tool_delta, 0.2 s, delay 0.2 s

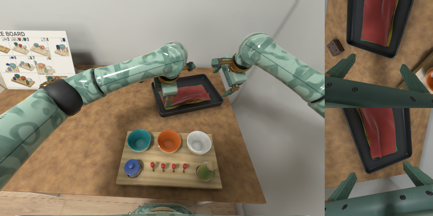R 255 390 451, -8 93 36, -21 -37 91, 110. L 8 389 392, -7 93 36, 20 36 -91, 105. Base. Head 0 52. Camera 544, 0 78 62, 100 0 0

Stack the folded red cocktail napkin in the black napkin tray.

R516489455503498506501 L455495461497502506505 B500500500
